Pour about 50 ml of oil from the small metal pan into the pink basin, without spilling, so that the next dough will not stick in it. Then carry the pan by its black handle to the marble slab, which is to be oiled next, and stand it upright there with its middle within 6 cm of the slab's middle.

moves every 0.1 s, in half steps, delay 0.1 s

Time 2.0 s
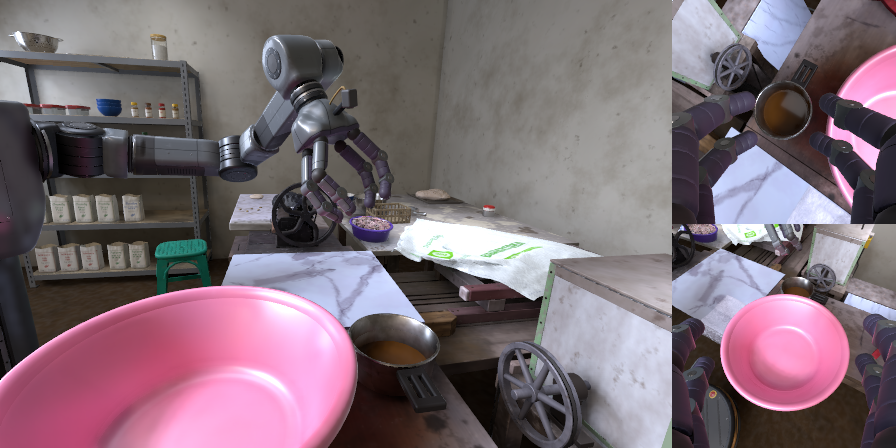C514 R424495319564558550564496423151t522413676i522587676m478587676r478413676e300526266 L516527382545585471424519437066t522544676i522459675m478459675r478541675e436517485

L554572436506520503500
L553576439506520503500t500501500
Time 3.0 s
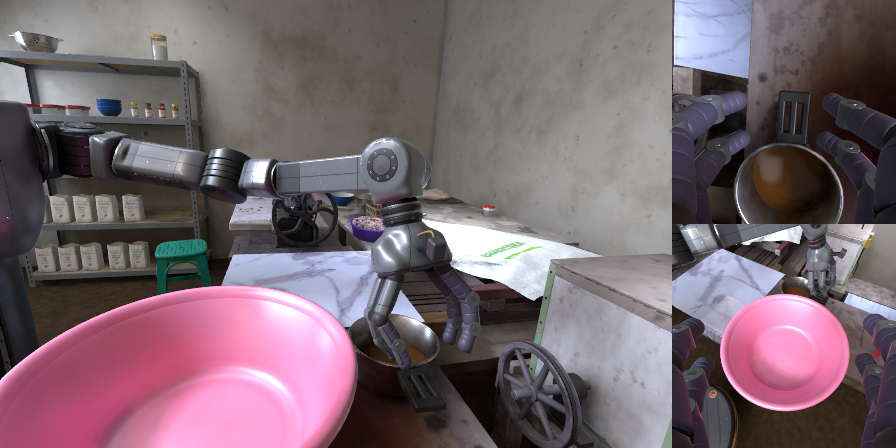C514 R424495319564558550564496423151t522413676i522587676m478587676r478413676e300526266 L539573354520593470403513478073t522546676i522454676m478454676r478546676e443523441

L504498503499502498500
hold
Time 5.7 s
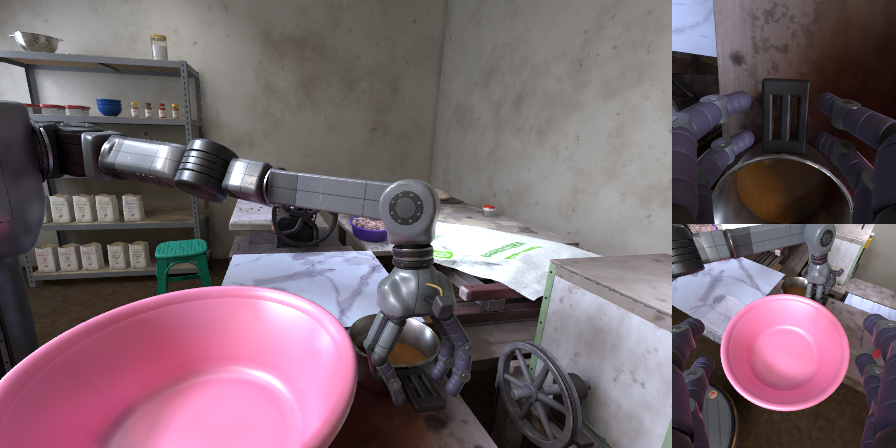C514 R423495319564558550564496423151t522413676i522587676m478587676r478413676e300526266 L538588356509598480402505481064t522541676i522458676m478459676r478542676e440518420

hold
hold
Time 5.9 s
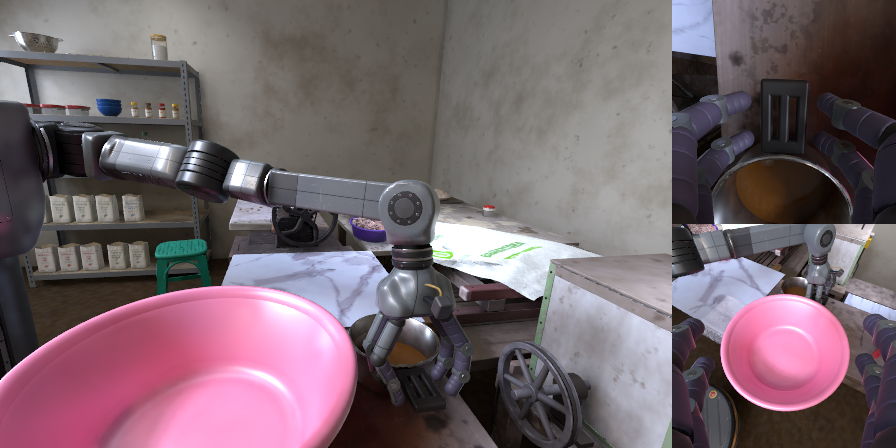C514 R424495319564558550564496423151t522413676i522587676m478587676r478413676e300526266 L538588356509598480402505481064t522541676i522458676m478459676r478542676e440519421

Lt500497500i500503500m500503500r500497500
L500498500501502502500t500495500i500505500m500505500r500495500
Lm500505500r500495500
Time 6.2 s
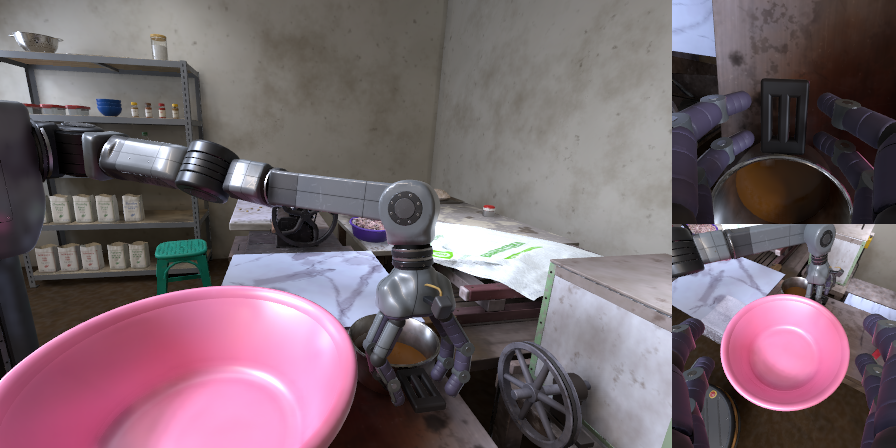C514 R423495319564558550564496423151t522413676i522587676m478587676r478413676e300526266 L538588356509598480402505481063t522541676i522459676m478459676r478541676e440519421

Lt500495500i500505500m500505500r500495500
Lt500495500i500505500m500505500r500495500
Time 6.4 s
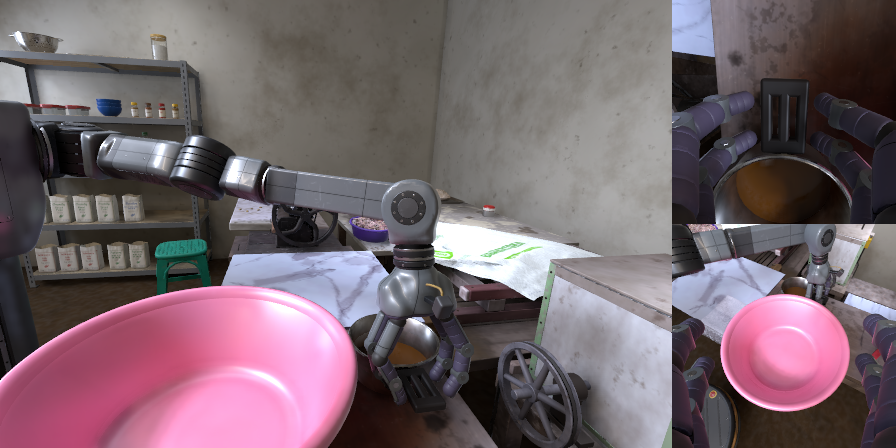C514 R424495319564558550564496423151t522413676i522587676m478587676r478413676e300526266 L538588355508598480402504482056t522537676i522462676m478462676r478538676e439517418

Lt500495500i500505500m500505500r500495500
Lt500495500i500505500m500505500r500495500
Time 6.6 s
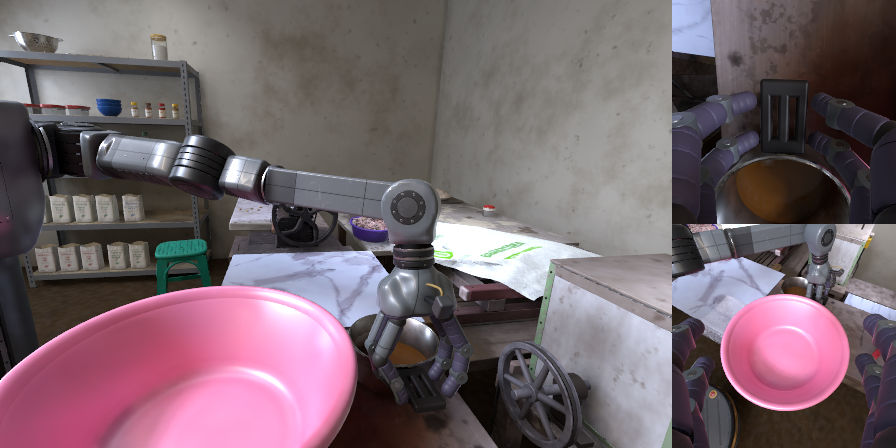C514 R423495319564558550564496423151t522413676i522587676m478587676r478413676e300526266 L538588356508598481402504482050t522534676i522465676m478465676r478535676e439517418

Lt500499500i500505500m500505500r500495500
Lt500499500i500501500m500502500r500498500
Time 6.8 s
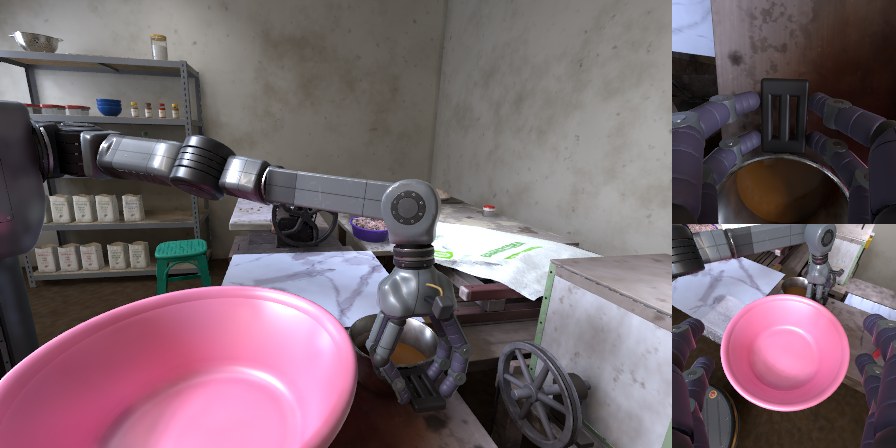C514 R424495319564558550564496423151t522413676i522587676m478587676r478413676e300526266 L538588356508598481402504482045t522532676i522467676m478467676r478533676e439517418

L500498500t500487496i500519494m500520494r500481494
L500492500t500474490i500537485m500537485r500463485
L500482500t500465485i500548477m500548476r500452476
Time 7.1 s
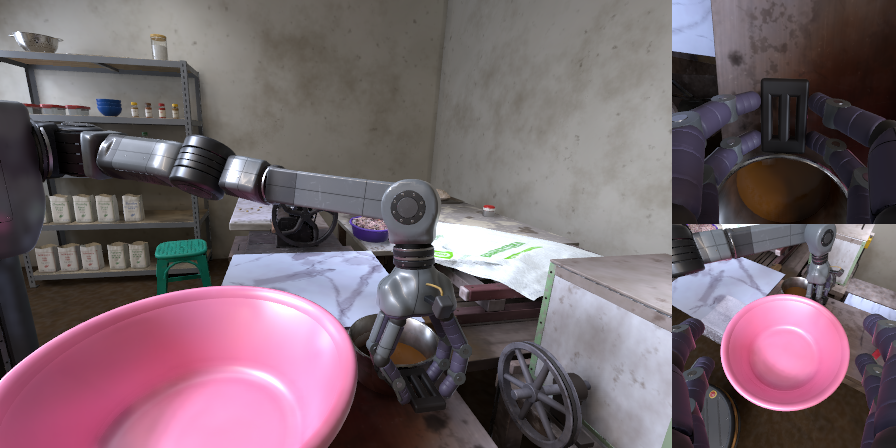C514 R424495319564558550564496423151t522413676i522587676m478587676r478413676e300526266 L538588356508598481402504482044t522531676i522468676m478469676r478532676e439517418

L500464500
L498454501t500467486i500546478
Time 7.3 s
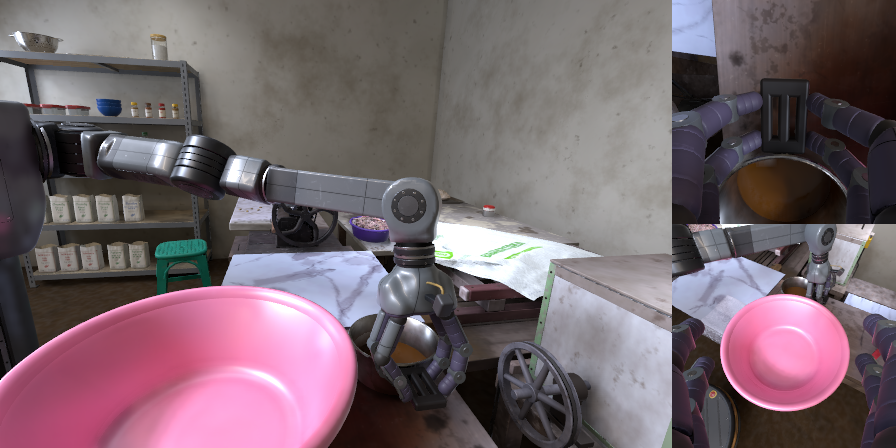C514 R424495319564558550564496423151t522413676i522587676m478587676r478413676e300526266 L538587356508598481402504482041t522530675i522470675m478470676r478530676e439516418

L496462502t500468486r500454477
hold
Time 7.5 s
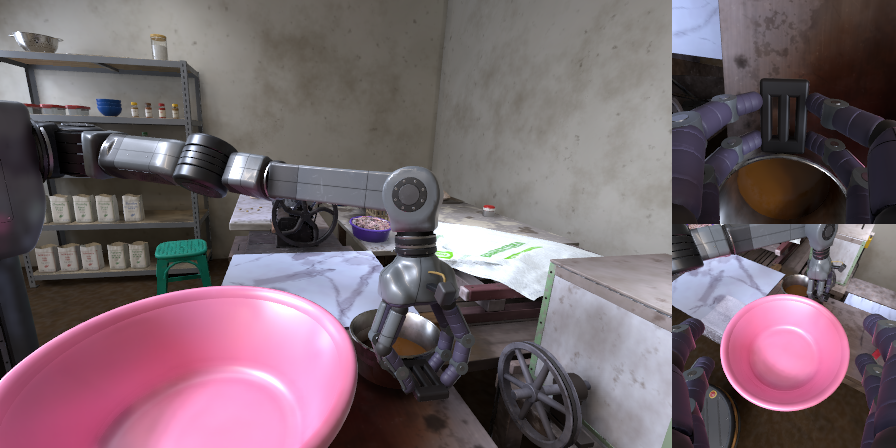C514 R424495319564558550564496423151t522413676i522587676m478587676r478413676e300526266 L538582355508598480402504482040t522529675i522470675m478470676r478530676e440515420

hold
hold
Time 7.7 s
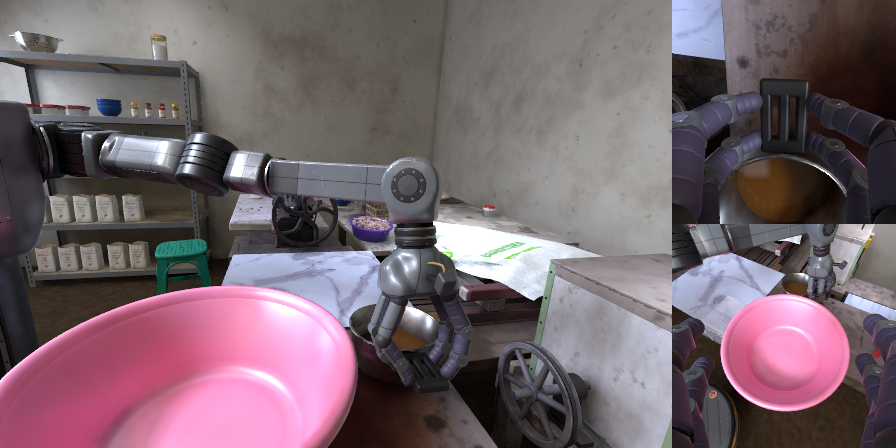C514 R424495319564558550564496423151t522413676i522587676m478587676r478413676e300526266 L538580355508598480402504482040t522529675i522470675m478470676r478530676e440515421

L498496501504500500500
L496490502
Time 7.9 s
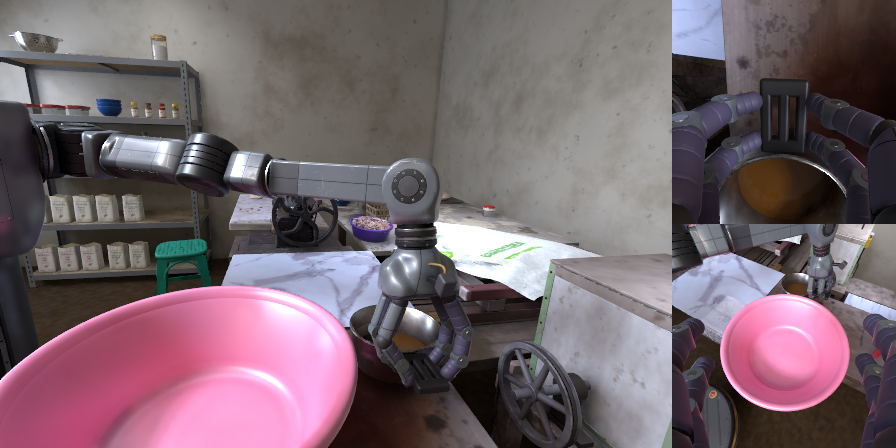C514 R424495319564558550564496423151t522413676i522587676m478587676r478413676e300526266 L538581355508598480402504482040t522529675i522469675m478470676r478530676e440515421

L496462500
L496436500
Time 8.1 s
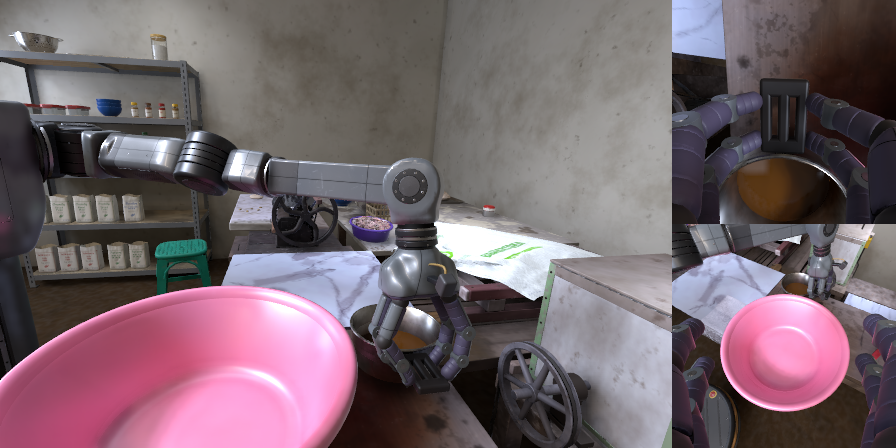C514 R424495319564558550564496423151t522413676i522587676m478587676r478413676e300526266 L538580355508598480402504482040t522529675i522469675m478470676r478530676e440515420

L492410498
L487400493
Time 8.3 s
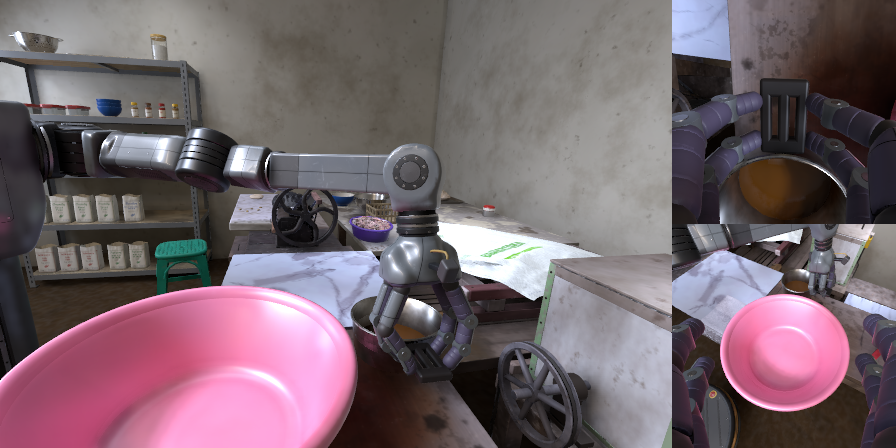C514 R424495319564558550564496423151t522413676i522587676m478587676r478413676e300526266 L538574355508598480402504482040t522529675i522469675m478470676r478530676e440512421

L478396485
L465402474
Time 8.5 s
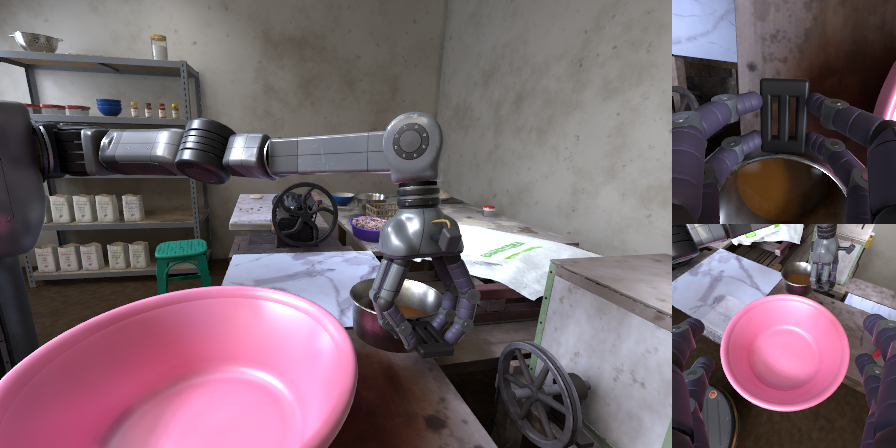C514 R424495319564558550564496423151t522413676i522587676m478587676r478413676e300526266 L537563354508598480402505482040t522529675i522469675m478469676r478530676e440507420

L449422462504500500500e505502518
Re501500497 L436442451e504518520
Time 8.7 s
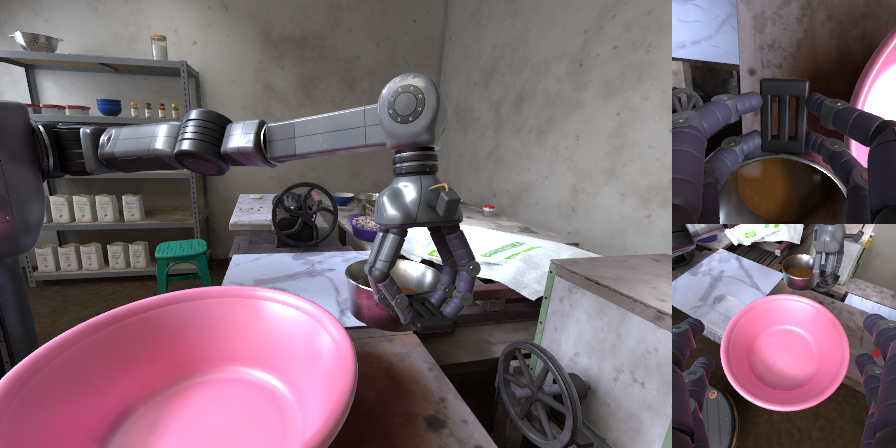C514 R424495319564558550564496423151t522413676i522587676m478587676r478413676e300526266 L534552351508598480402505482040t522529675i522469675m478470676r478530676e440504421

L428458444505498493500e508524527
Re504506500 L424476441507500487500e506518527
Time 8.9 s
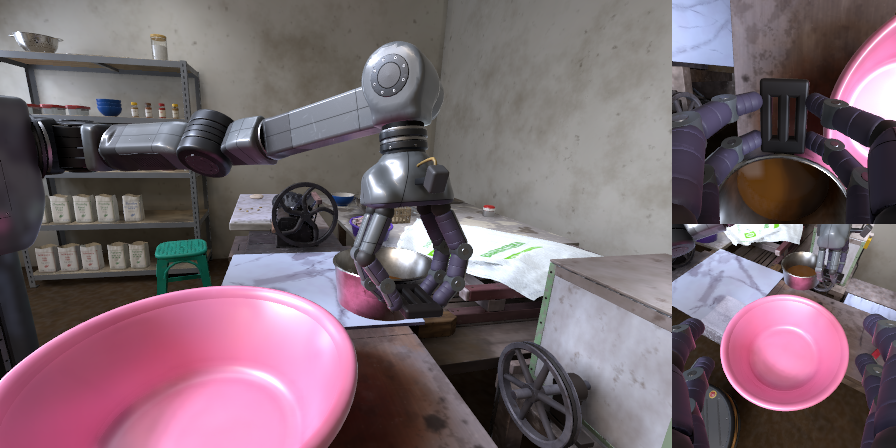C514 R424495319564558550564495423151t522413676i522587676m478587676r478413676e299525266 L527546346509598480402505482040t522529675i522469675m478469676r478530676e441506424

R497496499 L426476440507500480500
L423484444510500472500
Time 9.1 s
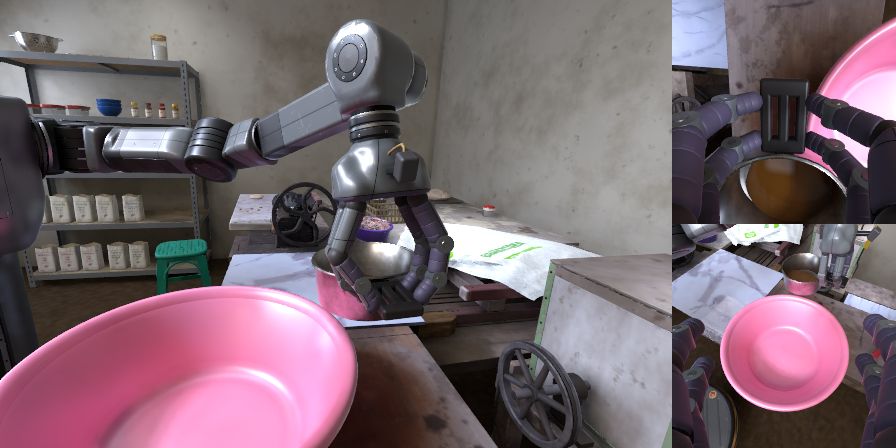C514 R424495319564558550564496423151t522413676i522587676m478587676r478413676e299525266 L519543339515597482402511482040t522529675i522470675m478469676r478530676e442508428

L424480441508502466500
L427488447508502466500
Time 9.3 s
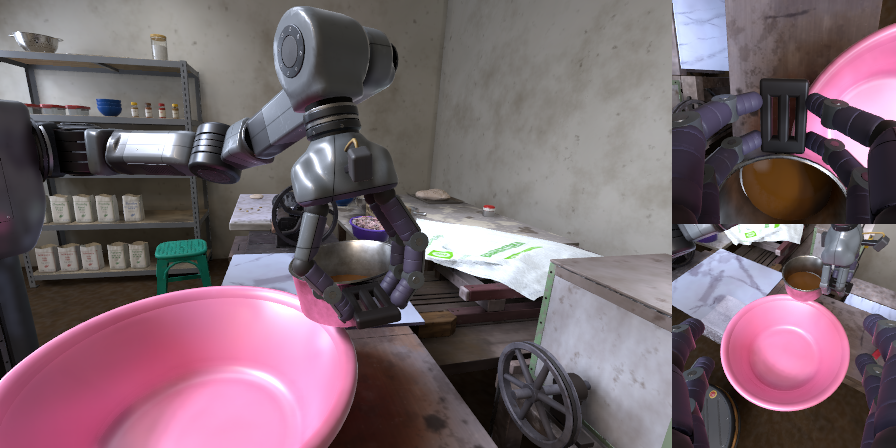C514 R424495319564558550564496423151t522413676i522587676m478587676r478413676e299526266 L512541333525595485404523482040t522529675i522469675m478470676r478530676e443510430

L431490449509502467500
L433492453509502467500
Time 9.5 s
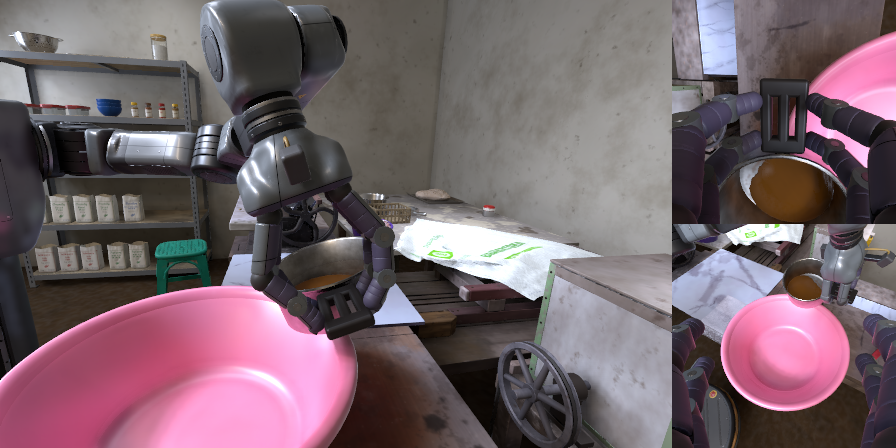C514 R423495319564558550564496423151t522413676i522587676m478587676r478413676e299526266 L504540327539591487408536483040t522529675i522469675m478470676r478530676e443511431

L437494457509502467500
L443496463509500470500
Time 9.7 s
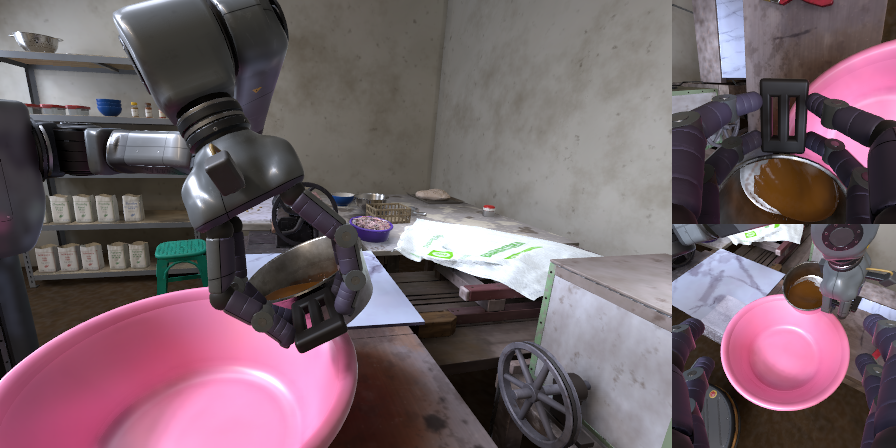C514 R424495319564558550564496423151t522413676i522587676m478587676r478413676e299526266 L497540321550586489414548485040t522529675i522469675m478470676r478530676e443510429

L461496476505500481500
L484498491
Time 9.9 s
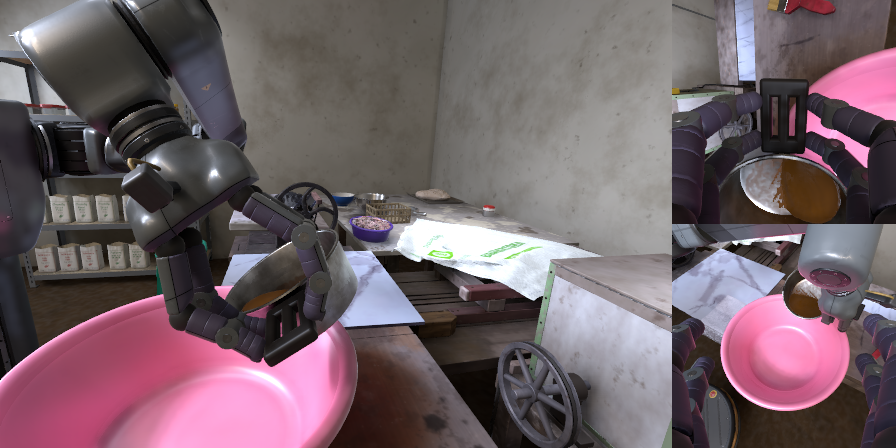C514 R423495319564558550564496423151t522413676i522587676m478587676r478413676e299526266 L491539317560579491420559486040t522529675i522469675m478470676r478530676e442509427

hold
hold
